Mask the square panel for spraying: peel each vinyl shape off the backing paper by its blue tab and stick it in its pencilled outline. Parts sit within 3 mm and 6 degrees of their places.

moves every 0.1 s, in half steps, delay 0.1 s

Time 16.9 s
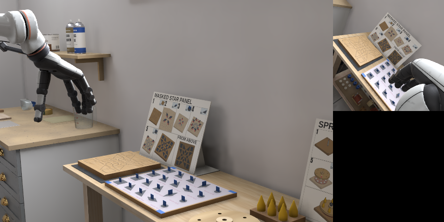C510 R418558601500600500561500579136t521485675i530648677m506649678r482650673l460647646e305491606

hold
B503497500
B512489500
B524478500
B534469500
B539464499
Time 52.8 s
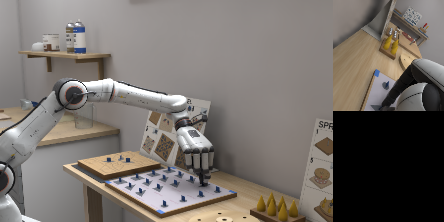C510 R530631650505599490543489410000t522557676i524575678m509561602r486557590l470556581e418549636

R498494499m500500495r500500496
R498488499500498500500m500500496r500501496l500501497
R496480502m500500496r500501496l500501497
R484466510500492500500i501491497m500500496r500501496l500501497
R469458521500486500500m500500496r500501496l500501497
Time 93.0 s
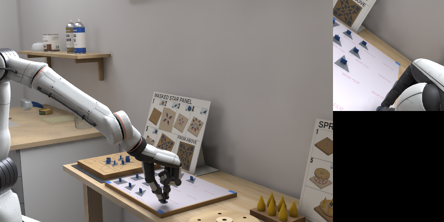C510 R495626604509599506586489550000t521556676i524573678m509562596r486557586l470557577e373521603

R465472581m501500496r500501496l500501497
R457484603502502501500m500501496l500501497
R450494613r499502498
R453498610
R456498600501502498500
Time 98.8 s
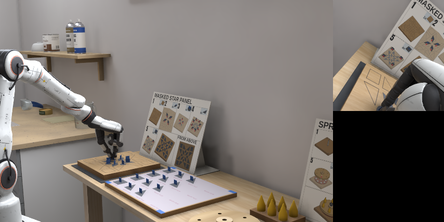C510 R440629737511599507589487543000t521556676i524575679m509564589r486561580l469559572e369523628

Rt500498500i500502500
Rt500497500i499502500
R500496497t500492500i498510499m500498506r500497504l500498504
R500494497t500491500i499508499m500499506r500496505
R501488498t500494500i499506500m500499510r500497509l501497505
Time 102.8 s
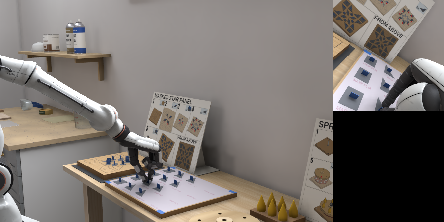C510 R480631660510599505589488543000t521556677i523576679m509562605r486557593l470555584e361520606

Rt501509496i501492496m500499495r500500496l501501496
Rt501513496i501494497
Rt501514496i501492497m500500495r500500496l501501496
Rt501511497i502489496m500500495r500500496l501501497
R500498500t501509498i502487496m500500496r500500496l500501497
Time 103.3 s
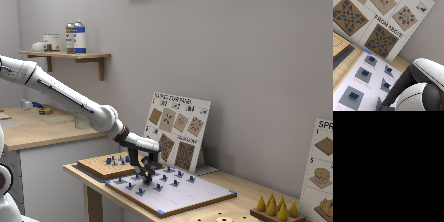C510 R480631660510599505589488543000t521559676i523576679m509561600r486557589l470557580e361520606

R500496500i502488496m500500496r500501496l500501497
R500490500500502500500m500500496r500501496l500501497
R499482502m500500496r499501496l500501497
R498468506500504500500m500501496r499501497l500501497
R495458512500508500500
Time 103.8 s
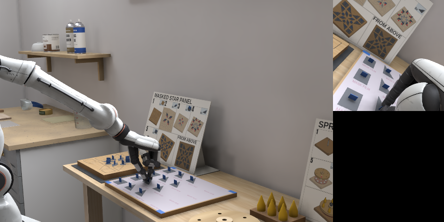C510 R480629661510599505590488543000t521558677i523575679m509561593r486558583l470558575e360520606

R492460525499508502500m500502498r500502498l500501498
R490470536499506502500
R488484542500506500500
R488492545501508498500
R486498544500508500500
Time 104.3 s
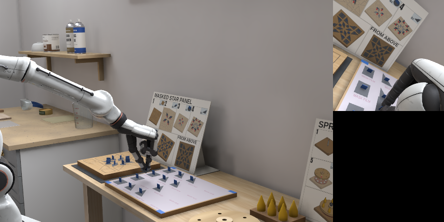C510 R478620668510599504592489537000t521558677i523575679m509564589r486560580l469560572e357520604

R486500544502510501500
R486500546502514501500
R486500546500516500500
R488500545500522500500
R486500544500530500500
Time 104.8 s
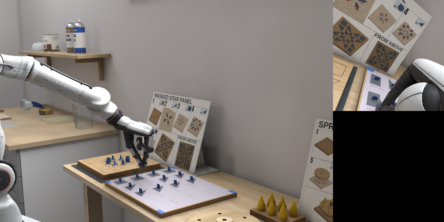C510 R474620680511599503596489526000t521558677i523575679m509564589r486560580l469560572e361520606

R488498545500540500500
R486498546500546500500
R486498546500548500500
R486500546500548500500
R488502545499550502500
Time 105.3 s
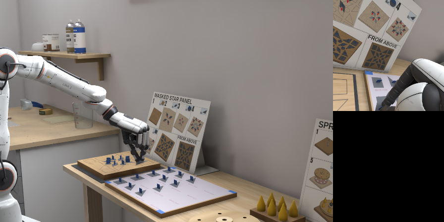C510 R471620693512599499599488488000t521558677i523575679m509564589r486560580l469560572e369521617

R488502545500550503500
R488502545500550503500
R488502545499552502500
R488506545499552502500
R486512544500552503500
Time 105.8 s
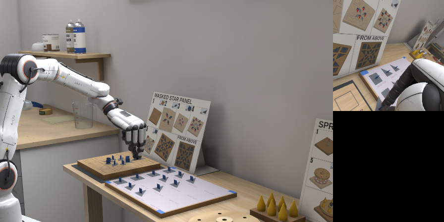C510 R468620705510599494582488444000t521558677i523575679m509564589r486560580l469560572e380528638

R489514538500550503500
R491516532500550503500
R493512520500540503500
R497508510500528503500
R500504503502514504500
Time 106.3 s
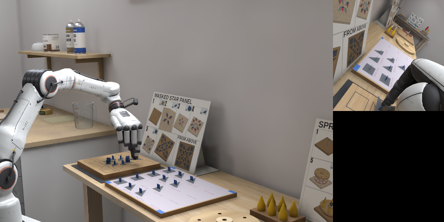C510 R465623715507599490549488414000t521558677i523575679m509564589r486560580l469560572e389543658

R500502500
hold
R500498497500500500500
hold
hold
R501510498503500500500
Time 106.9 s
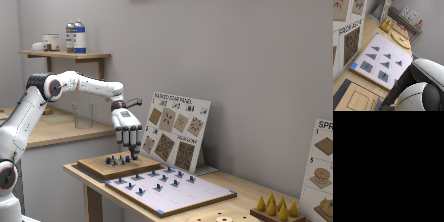C510 R464624715505599490544489411000t521558677i523575679m509564589r486560580l469560572e391546660

R503520500504502501500
R501520498
R500516500503500500500t502510497r499501499
R500512500
R500508497
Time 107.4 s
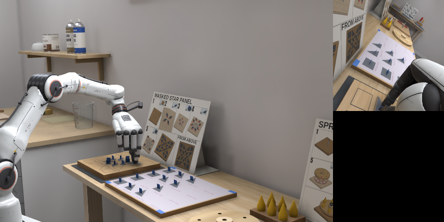C510 R465628716504600492543491410000t521558677i523575679m509564589r486560580l469560572e392546660

R500506497
R500506497
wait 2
Rt502507497i502491497
R498506496t500502499i500497499
Rt500499500i500501500
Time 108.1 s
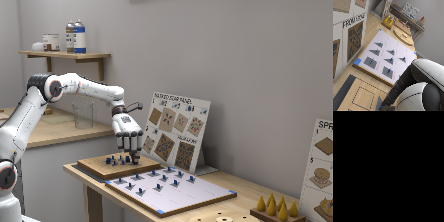C510 R465629716505600493543491410000t521558677i523575679m509564589r485561579l469560572e392546660

R500502497t500499500i500502500
R500502497t500498500i500502500
Rt500497500i499502500
R500500497t500493501i499505500m500499502r500499502l500499502
R500496497t500489501i499507500m500501505
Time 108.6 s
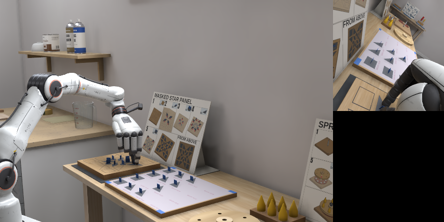C510 R465630716505600493543491410000t521557676i523578679m509564589r485561579l469560572e392546660

R500492497t500489501m500500507r500498509l501497507
R498484496500502500500t501495500m500496508r500498506l502497509
R500470487500514500500t501501500m499497507l501498507
R502460476500526500500m499500507r500500503l500500504
R508466451500540500500t500502500r500500503l500500503
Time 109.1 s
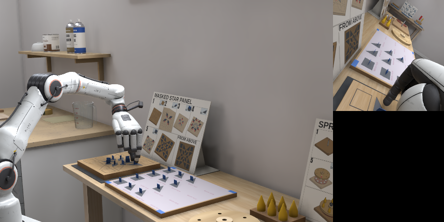C510 R465626715505600493539491408004t521546677i522584679m509560600r486558587l469556581e392546660

R510474424499550502500m500501503r500500503l501500502
R514484401499554502500m500500502r500500503l501499501
R515494391499556502500r500500503
R513500390496554502500
R514500388496554502500
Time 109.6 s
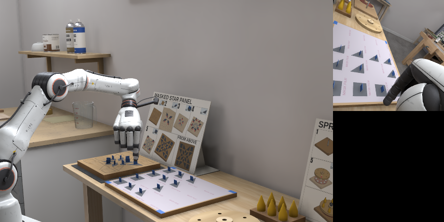C510 R467620698502600492501492400003t522548677i522585679m509562605r486558592l470555584e398544653

R513500390497556503500
R513500387497556503500
R513502387497556503500
R513502387497556503500
R512510389497554503500
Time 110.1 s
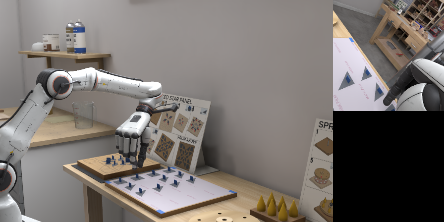C510 R471620665495600491447490416003t522548677i522585679m509562606r486558593l470555584e406540640

R512518389497554503500
R510522406499550502500
R508522423499544502500
R504518443497532500500
R502510464497518500500
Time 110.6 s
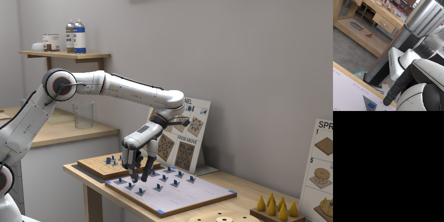C510 R474625639490599494414489449003t522548677i522585679m509562606r486558593l470555584e413540627

R499502486
R498500496500500500500
hold
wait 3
R497498500
R496498502
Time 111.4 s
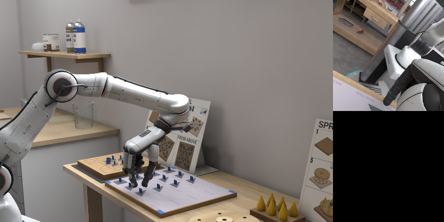C510 R474627635489599494411488457003t521548677i522585679m509562606r486558593l470555584e414540624

hold
hold
hold
R502508501t500506500i501493500
R504518501501500498500
R503520500t500506500i501493500
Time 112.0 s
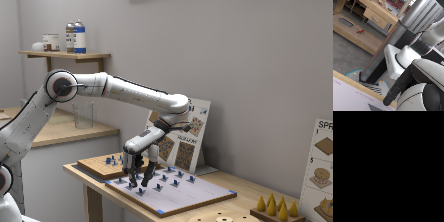C510 R474627635489599494411488456003t522549677i522584679m509562606r486558593l470555584e414540625

R500512500t500506500i501494500
Rt500505500
Rt500502499i500495499
Rt500505497i501492497m500500497r500500498l501501498
Rt501509496i502488496m500499495r500500496l501501496
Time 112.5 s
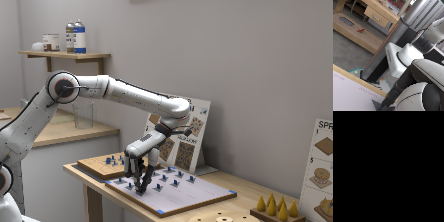C510 R475631635490599495411489456000t522557677i523576679m509562606r486558593l470555584e415541625

Rt501511496i502490496r500500496
Rm500500495r500500496l501501496
Ri501491497m500500495r500501496l501501497
R498494499m500500496r500501496l501501497
R498488499t501509497m500500496r500501496l500501497
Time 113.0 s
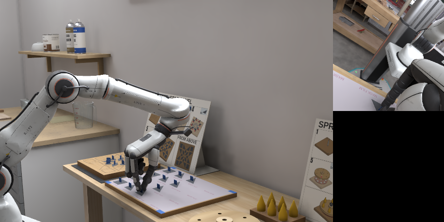C510 R475631635490599495411489456000t522557676i524574678m509561598r486558587l470557579e415541625

R497482500498496499500m500500496r500501496l500501497
R493470505498482499500m500500496r500501496l500501497
R488460514500466500500m500501496r500501497l500501497
R481460528500452500500
R475470542500444500500m500502498r499502498
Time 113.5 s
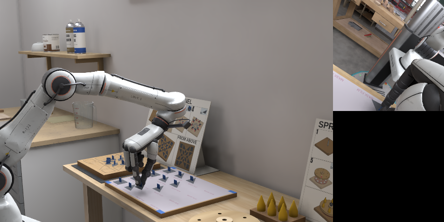C510 R474624637491599494417489445000t522557676i523574678m509562591r486559581l469559574e411539626

R471482549500440500500
R468494549499440502500
R467498551498440499500
R470498550498442499500
R467498551500440500500
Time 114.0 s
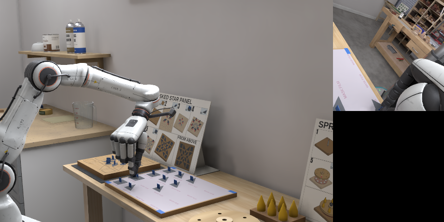C510 R467620649496599490459489409000t522557676i523574678m509564589r486561580l469559573e397532631

R468498549500440500500
R468496549501442498500
R468498549503442500500
R468498549502440501500
R470496548500440500500
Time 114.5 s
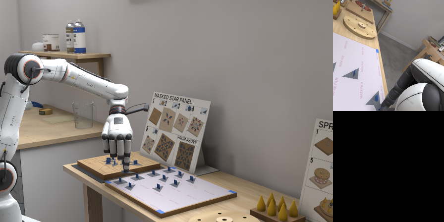C510 R459620663502599489515489402000t522557676i523574678m509564589r486561580l469559573e382526630

R470496548501440498500
R470498548503442500500
R470498548503442500500
R470498548503440500500
R471498546503440500500
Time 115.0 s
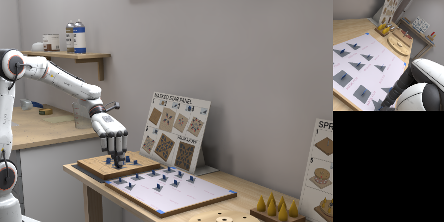C510 R451620677507599491565489425000t522557676i523574678m509564589r486561580l469559573e370522622

R472498547503440500500
R472496547503440500500
R470496548503440500500
R471498546503440500500
R472500547503440500500
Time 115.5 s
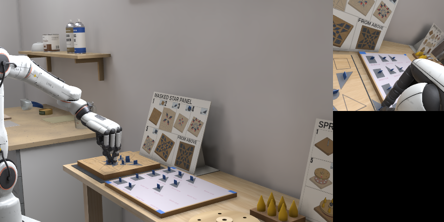C510 R444620691511599496595489472000t522557676i523574678m509564589r486561580l469559573e363520611

R474504546504440501500
R474508546503440503500
R477510539503446500500
R484508531503452500500
R490506521504466501500
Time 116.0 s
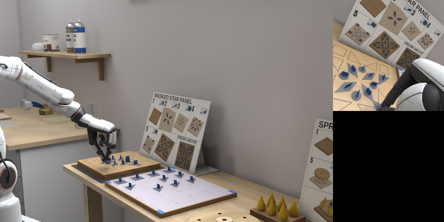C510 R436622705510599502596489528000t522557676i523574678m509564589r486561580l469559573e359520603

R495504512504482501500
R499500504
R503498500502498501500
hold
hold
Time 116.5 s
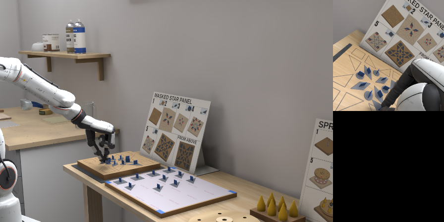C510 R434623708509599505589489544000t522557676i523574678m509564589r486561580l469559573e358520602

hold
hold
R501500498
hold
hold
R500500497
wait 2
R500508497
R498518496500500497500
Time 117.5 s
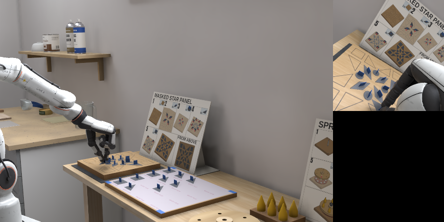C510 R434624708509599506589489544000t522557676i523574678m509564589r486561580l469559573e358520601

R500522497
R500518497
R501512498
R500510497
R500506497
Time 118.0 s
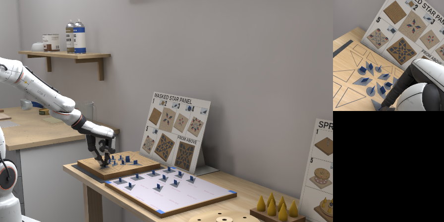C510 R434629708510599505589488544000t522557676i523574678m509564589r486561580l469559573e359520603

R501506498
hold
hold
Rt501506498i501493497
R500506497t500502499i500497499
Rt500499500i500501500
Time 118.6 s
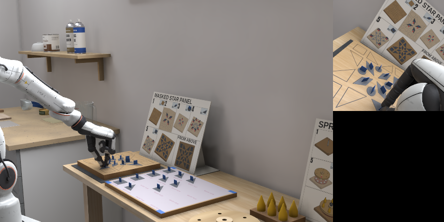C510 R434629708510599506589488544000t521557676i523574678m509564589r486561580l469559573e359520604

R498502499t500499500i500501500
Rt500498500i500502500
R501502498t500497500i500502500
Rt500493501i499507500m500499502r500499502l500499502
R501500498t500490501i499509500m500501505r500498506l500498505
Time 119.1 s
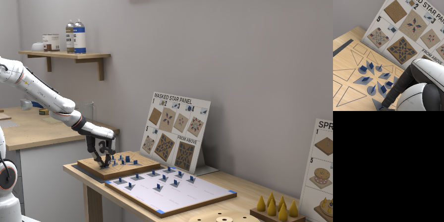C510 R434629708510599505589488544000t522555675i523577678m509564590r486561580l469559573e359520604

R498498499t500489501i499507500m500500507r500498505l500498504
R498496499t500490501m500499505r500498509l501498507
R500492497t500492501m500496507l501499506
R503486497m500498506r500499506l501499506
R510472495t500503500m500500507r500500503
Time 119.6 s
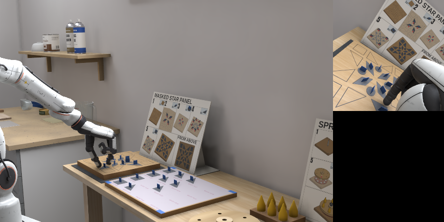C510 R434629708510599505589489544009t521543677i522585678m509562598r486557590l469556581e359520603

R519462490t500507500m500500503r500500502
R542462478m500501503
R570472465
R596486453
R608494448
